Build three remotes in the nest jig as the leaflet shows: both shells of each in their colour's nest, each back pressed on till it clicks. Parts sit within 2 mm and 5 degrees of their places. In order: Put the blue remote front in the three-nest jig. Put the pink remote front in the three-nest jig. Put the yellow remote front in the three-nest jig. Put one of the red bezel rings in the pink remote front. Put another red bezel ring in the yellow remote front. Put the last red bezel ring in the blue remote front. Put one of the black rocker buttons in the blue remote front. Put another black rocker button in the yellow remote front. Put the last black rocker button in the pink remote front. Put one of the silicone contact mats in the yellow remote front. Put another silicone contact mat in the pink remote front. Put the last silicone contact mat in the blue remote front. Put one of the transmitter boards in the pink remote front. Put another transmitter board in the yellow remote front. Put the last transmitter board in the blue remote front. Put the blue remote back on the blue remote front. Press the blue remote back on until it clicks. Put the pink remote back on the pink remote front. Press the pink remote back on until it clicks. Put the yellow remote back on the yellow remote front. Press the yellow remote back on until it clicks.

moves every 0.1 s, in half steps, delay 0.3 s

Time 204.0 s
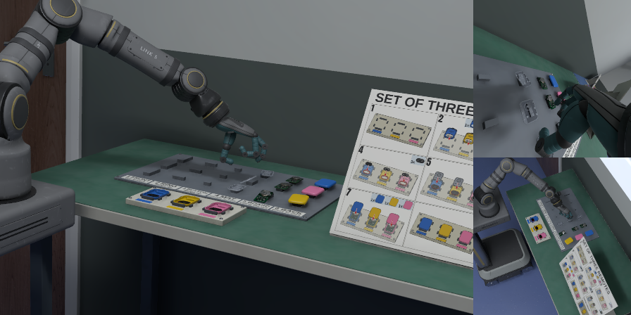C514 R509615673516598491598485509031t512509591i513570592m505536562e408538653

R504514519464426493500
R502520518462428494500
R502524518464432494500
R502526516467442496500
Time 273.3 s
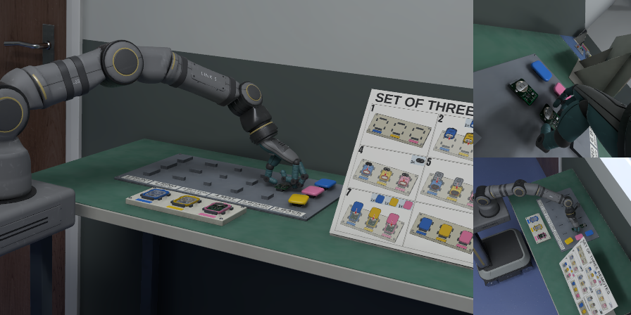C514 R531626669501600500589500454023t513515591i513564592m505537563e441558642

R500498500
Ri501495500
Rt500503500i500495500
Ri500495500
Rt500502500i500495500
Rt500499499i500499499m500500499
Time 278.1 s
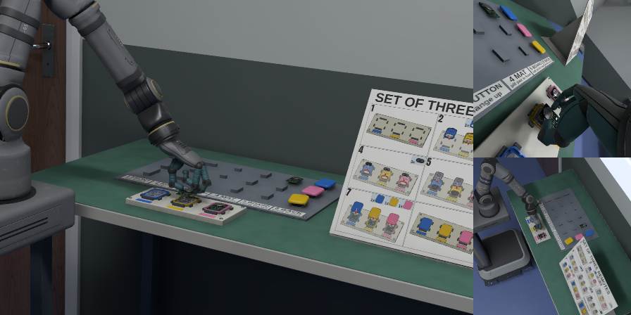C514 R479621632500600500589500455013t514521591i515556592m505537554e405516624

hold
hold
R500502500
hold
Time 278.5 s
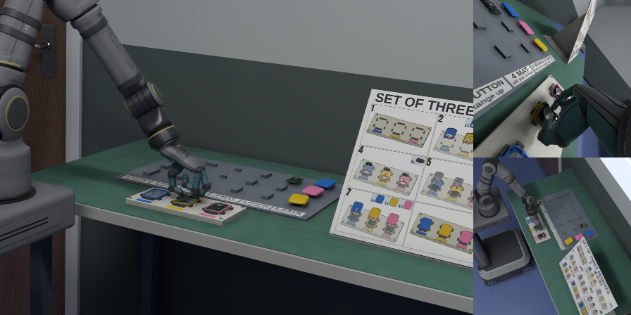C514 R479624632499600500589501455013t514521591i515556592m505537555e406517626

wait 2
R502500501t500501499i500496498
Rt500501500i500499500
Rt500499500i500501500
Rt500498500i500502500
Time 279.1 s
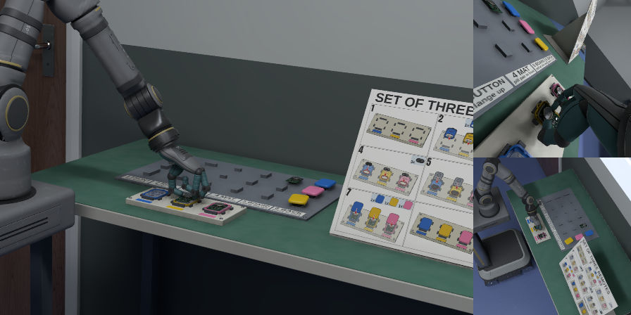C514 R479624632499600500590501455013t514521591i515556592m505537555e406518627

Rt500497500i500503500
Rt500497500i500503500
Rt499494501i499506500m500500501
Rt498489500i499511500m500500504
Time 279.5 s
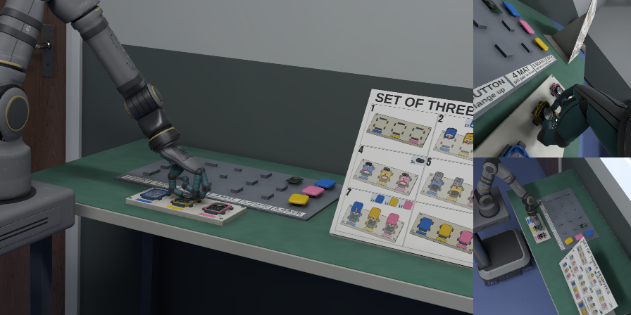C514 R479624632499600500590501455013t514521591i515556592m505537555e406518627

Rt498489500i499510500m500500505
Rt498491499i499506500m500500505
Rt500499499
Rt500502500m500500502
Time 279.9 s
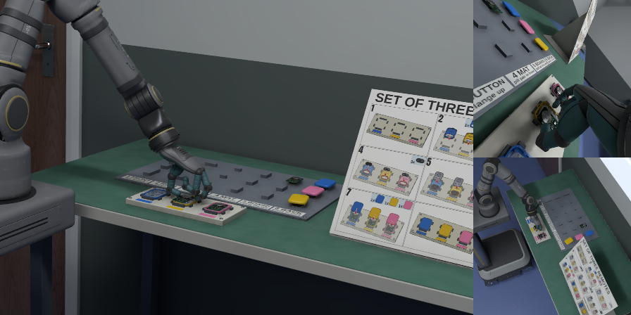C514 R479624632499600500590501455024t513513592i514563592m505537557e406518627

R500498500
R500492500
R500486500
R500482500
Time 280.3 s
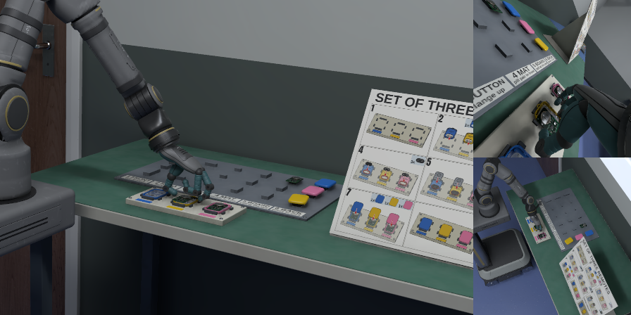C514 R479624632499600500590501455032t512508591i513569592m505537562e406518627

R502484501
hold
hold
hold
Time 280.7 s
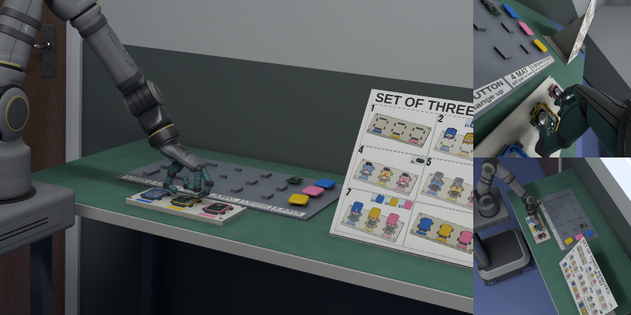C514 R479623632499600500590501455032t512509591i513569592m505537562e405517625

hold
R501498503500504500500t501505500i500495500
R500498504500508500500t502510499i501491500
R500498506500510500500t501505499i501495499
R500498506500510500500t500500499i500499500
Rt500501500i500497500
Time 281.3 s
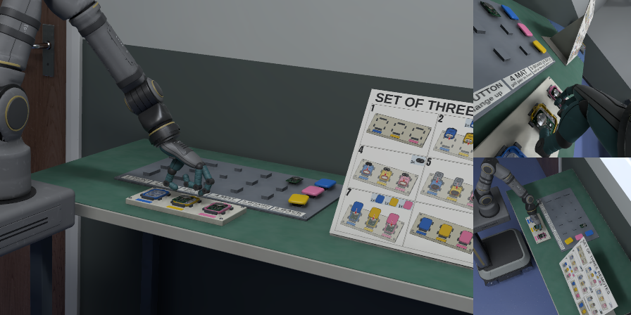C514 R480621632499600500589501455030t512510591i513568592m505537562e405517624

hold
R501500503
Rt500502499i500498499
Rt501509498i502491497m500500498
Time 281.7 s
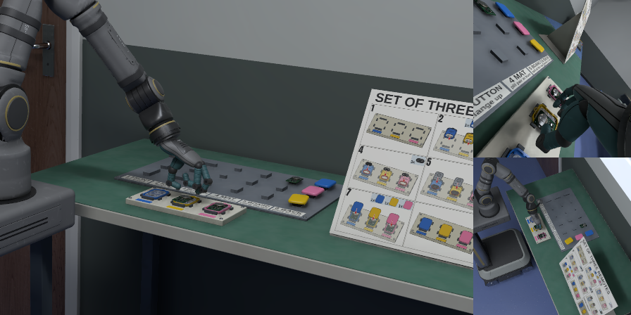C514 R479621633499600500587501450023t513515590i514563592m505537562e405517625

Rt500501500i500501500m500500501
R502502501t500500501i499503501m500500501
R501508503500490500500
R502516505501482498500
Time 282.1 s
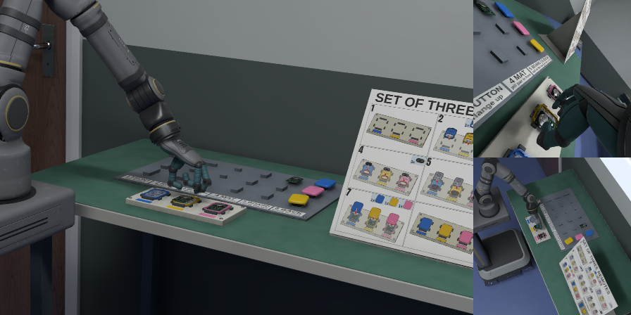C514 R479621633499600500587501450015t514519590i514557590m505537562e405517625

R502518505501482498500
R501516503
hold
hold
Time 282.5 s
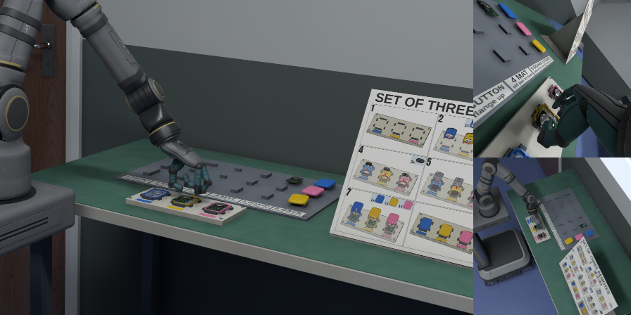C514 R480622634500600500589500454017t514519591i514560591m505537562e405517626

hold
R502500501
hold
hold
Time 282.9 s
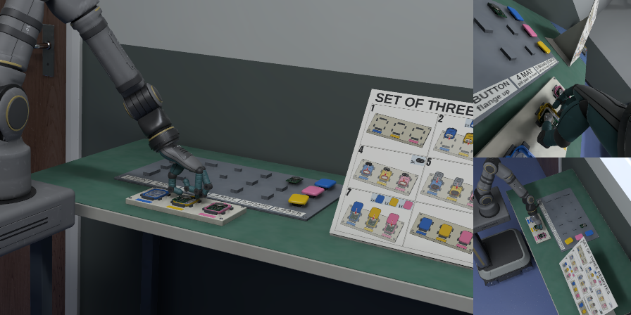C514 R480624634500600500591500458017t513519591i514560591m505537562e406518627

Rt501502500i501498500
Rt501505500i501495500
hold
Ri500495500
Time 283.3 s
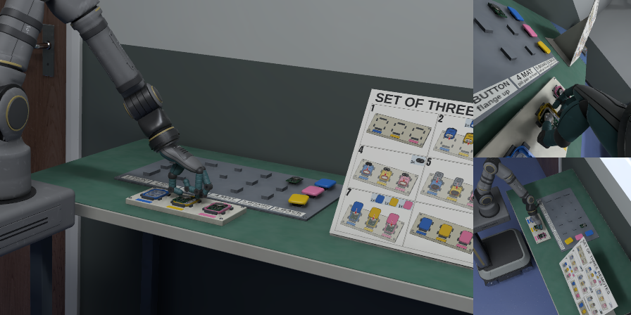C514 R480624634500600501591500458017t513519591i514560591m505537562e406518627

Ri500495500
Rt500501500i500495500
Rt500502500i501495500
Rt500499500i500499500
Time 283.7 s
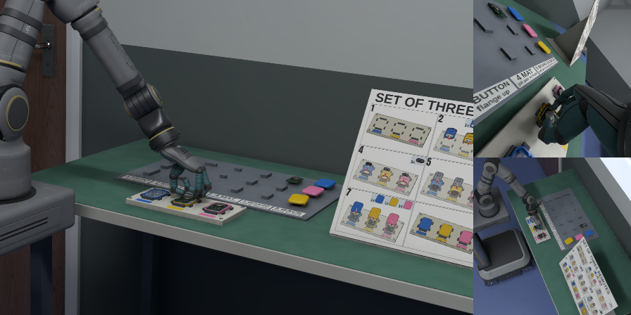C514 R480624634500600501591500458010t514523591i515556592m505537562e406518627

Rt500501499i500498499m500500499
Rm500500497
Rt500503499i500497499
Rm500500497
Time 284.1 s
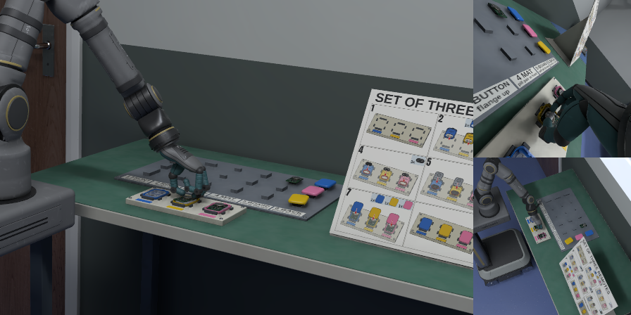C514 R480624634500600501591500458008t514524591i515551592m505537562e406518627

Rm500500498
Rm500500498
hold
hold
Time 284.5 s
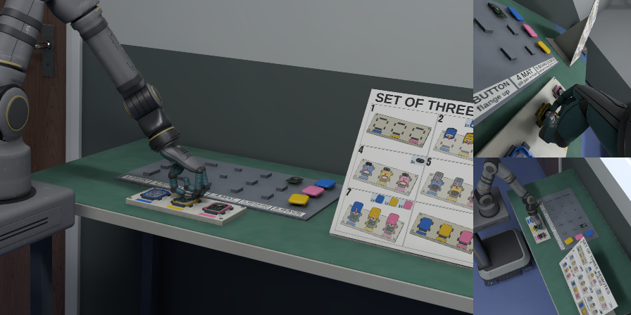C514 R480624634500600501591500458008t514524591i515551592m505537560e406518627

R500498500
R500496500
R500492500
R502490501
R502488501
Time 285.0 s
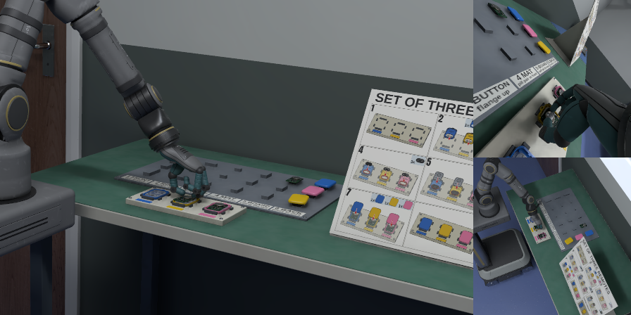C514 R480624634500600501591500458008t514524591i515551592m506537558e406518627

R502486501
R500488500
R500490500
hold
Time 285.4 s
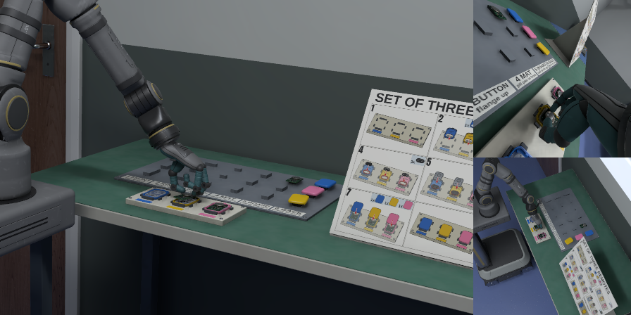C514 R480623634500600501591500458008t514524591i515551592m506537557e405517626

hold
hold
hold
R502494501
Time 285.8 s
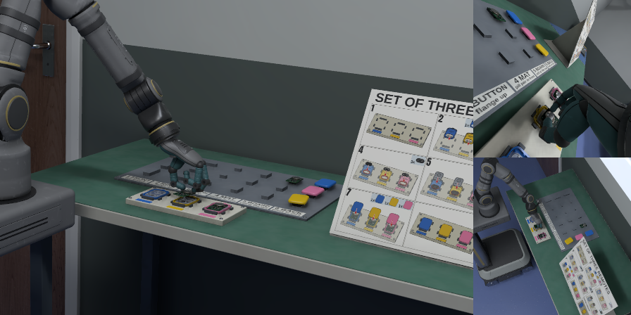C514 R480621634500600501591500458008t514524591i515551592m506537557e405517624

R502490501
R502486501
R506486502
R524490511
R545494522
R578498537
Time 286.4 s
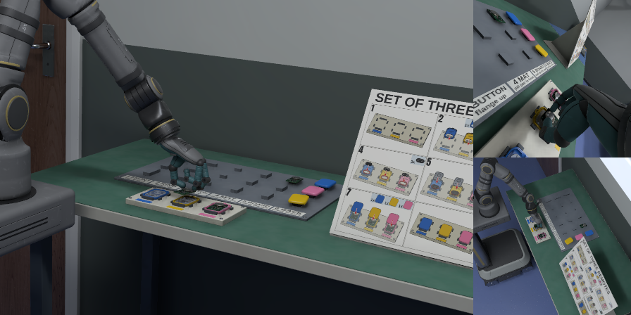C514 R480620634500600501591500458008t514524591i515551592m506537557e404516623

R603498551
R621500558
R628502563500500500500
R632504564
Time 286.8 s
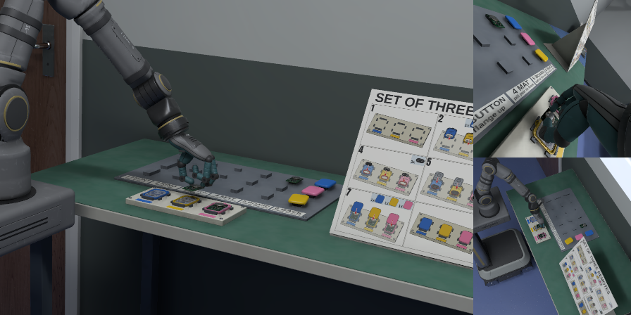C514 R486618637500600500591500458008t514524591i515551592m506537557e407518626

R629506561
R612510554
R588514543
R558516527
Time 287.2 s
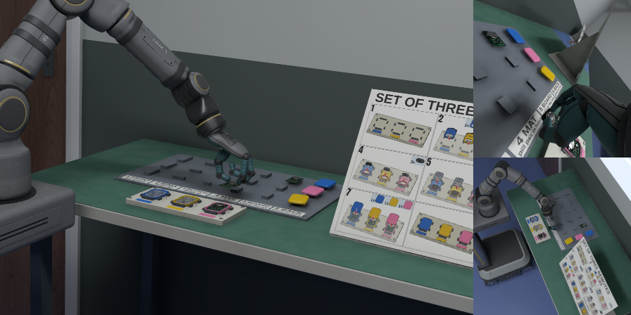C514 R505618646500600500591500457007t514524591i515551592m506537557e420527634

R531514514
hold
hold
hold
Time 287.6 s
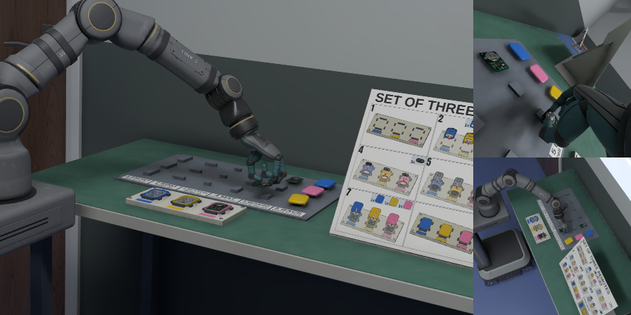C514 R521620654500600500591500458007t514524591i515551592m506537557e431538637

hold
R502508501500498500500
R502516501
R500518500502498501500
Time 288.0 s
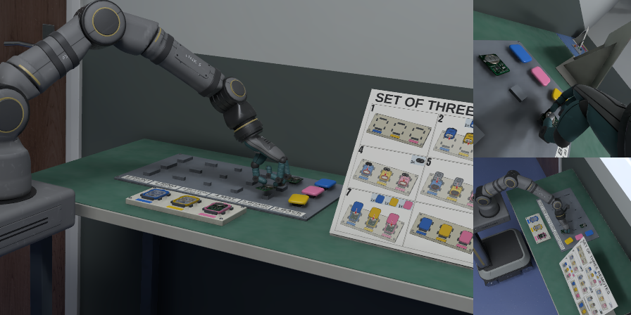C514 R522621654500600500591500458007t514524591i515551592m506537557e432539637

R500516500
Rt501503499i501496498
hold
hold
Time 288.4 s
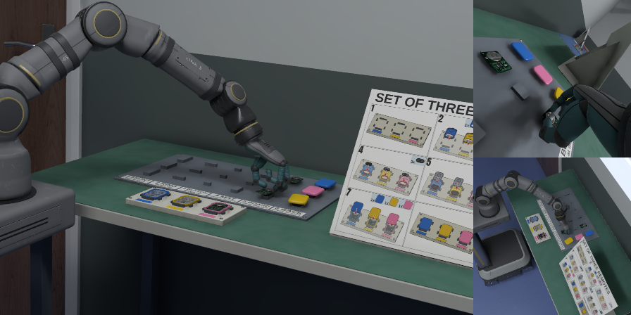C514 R523623654500600500591500458007t514524591i515551592m506537557e433540637

hold
Rt500502499i500498499
Rt500501500i500499500
Rt500499500i500501500
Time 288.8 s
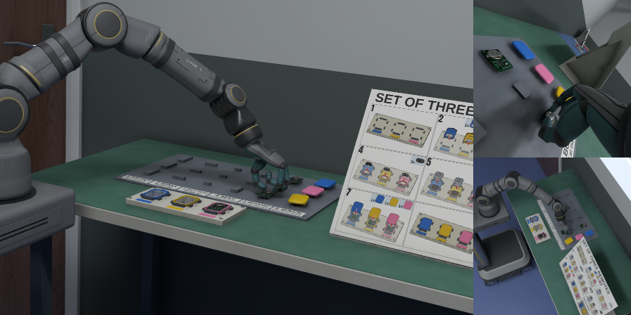C514 R523625654500600501591500459007t515524591i515551592m506537557e433540638

Rt500498500i500502500
Rt500497500i500503500
Rt499493501i499509500m500500502
Rt498490500i498513500m500500503
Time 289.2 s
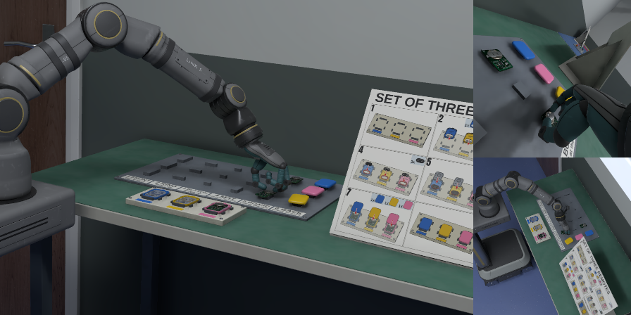C514 R523625654500600501591500459008t515524591i515551592m506537557e433540638

Rt498488501i498515499m500500504
Rt498492499
hold
hold
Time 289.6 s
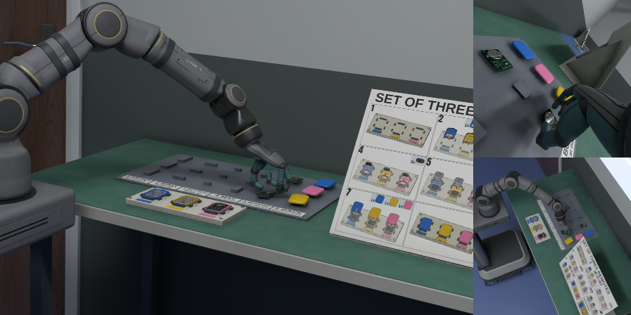C514 R523625654500600501591500459022t514515592i514562592m506537560e433540638

Rm500500501
R500498500
R500492500
R500484500
R500482500
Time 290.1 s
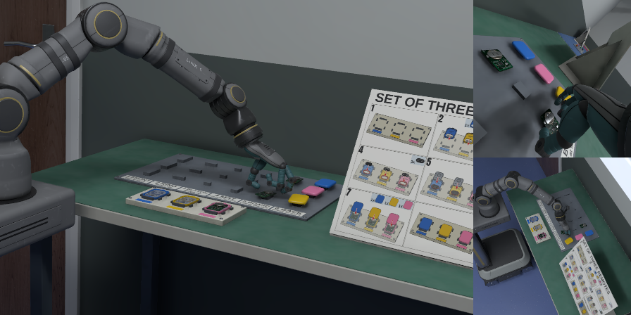C514 R523625654500600501591500459032t512509591i513570591m506537562e433540638

R500484500
R500490500
hold
hold
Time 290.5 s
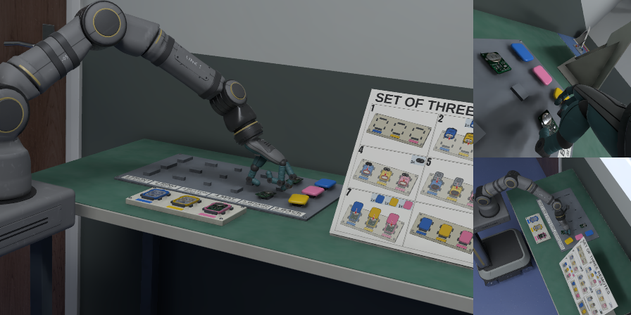C514 R523623654500600501591500459032t512509591i513570591m505537562e433540637

hold
R500494500
R494488498
R476482489
R453480477e467456485
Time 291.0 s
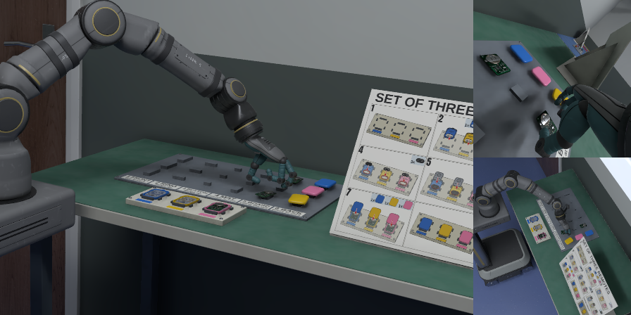C514 R523622654500600501591500459032t512509591i513570591m505537562e432539637

R421484461e446438479
R395490444497500501500e428428474
R375496434
R366498431
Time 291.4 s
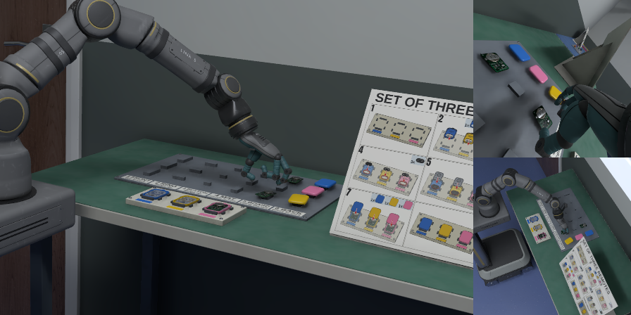C514 R518619652500600501591500459032t512509591i513570591m505537563e430536636

R362502429499502502500
R366504431
R383510442
R407514453
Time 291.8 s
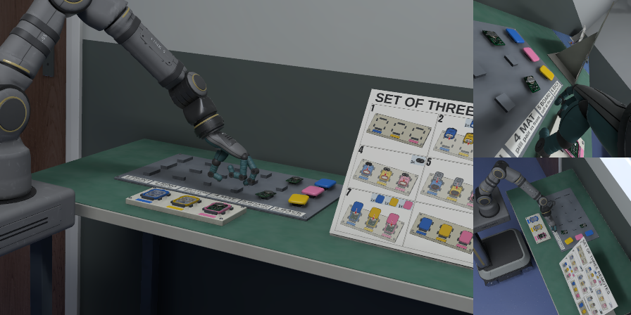C514 R499618642501600500591500459032t512509591i513570591m505537563e417524632

R439514470
R468512483
R488508493
hold
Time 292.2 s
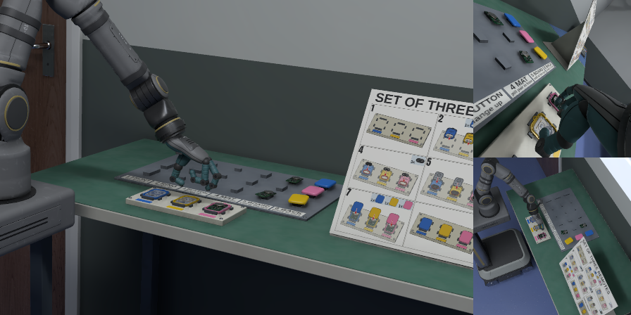C514 R481620633500600501591500458032t512509591i513570591m505537563e406517624

hold
R500502500
hold
hold
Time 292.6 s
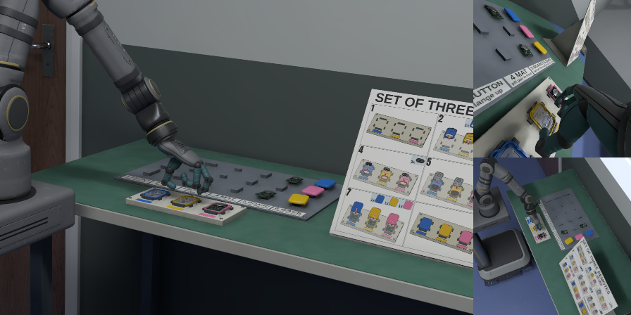C514 R479621632500600500591500458032t512509591i513570591m505537563e404516623

R502494501t500503499i500497500
R506490502498502499500t501505499i500495500
R524486511498506499500t501505500
R545486522500510500500t500502500
R577488539500514500500t500508499i501492498m500500498
R602494553500520500500t500501500i500499500m499500500
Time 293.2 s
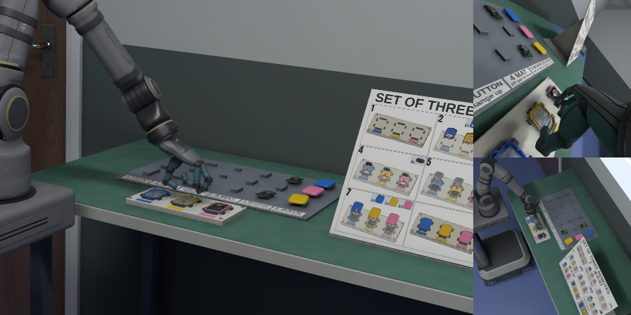C514 R479620632500600500591500458027t513512590i513566591m505537563e404516623

R620498562500522500500t501506499i501493498m500500499
R628502567500524500500t501498500i500503501m500500501
R630504568503524499500
R627508565503524499500t500497501
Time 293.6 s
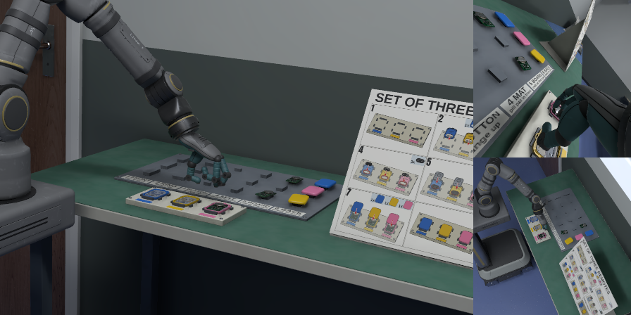C514 R491618638500600499587500450020t513517590i514562591m505537562e409519628

R609514557503522499500
R586518544503516499500
R556518528501510498500
R530514516
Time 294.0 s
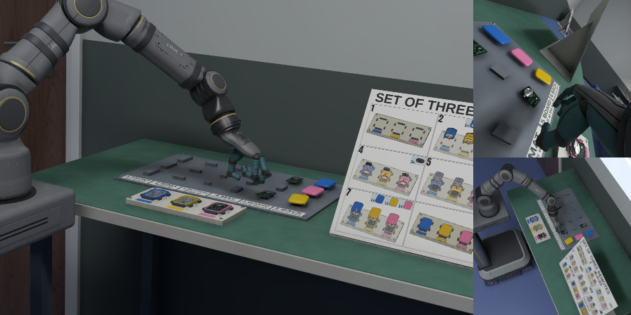C514 R512619648500600499579500439022t514516590i514564591m505537562e423532638

hold
hold
R502500501
R500500500500500500500
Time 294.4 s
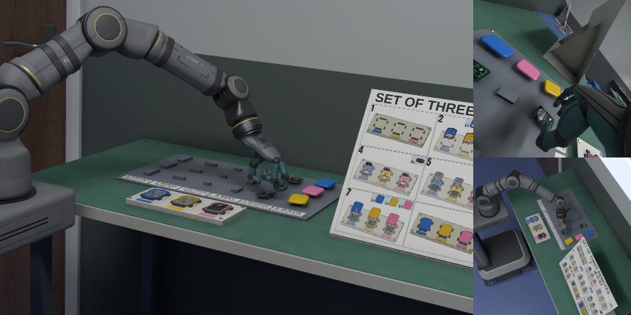C514 R521622653500600500575500434022t514515591i514564591m505537562e432543641

hold
R500500500
R500502500
R502510501
R502520501
R504522501
R502520501
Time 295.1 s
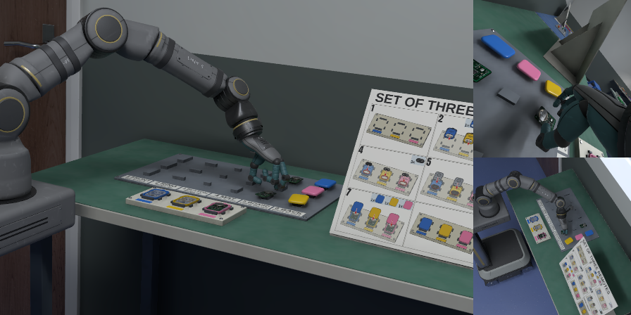C514 R521622653500600500575500434022t514515591i514564591m505537562e433544641

R502512501
hold
hold
hold
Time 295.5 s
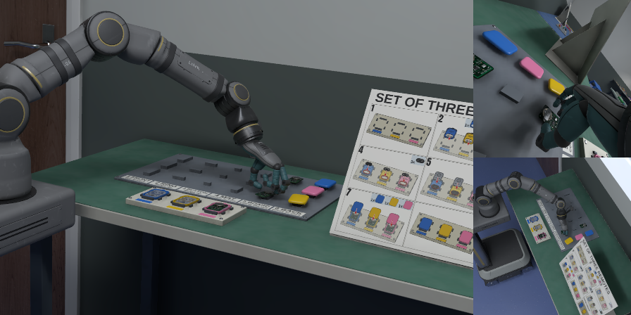C514 R521625653500600500575500434022t514515591i514564591m505537562e434546642

hold
Rt500505500i500495500
R499500497
Ri500495500
Ri501495500
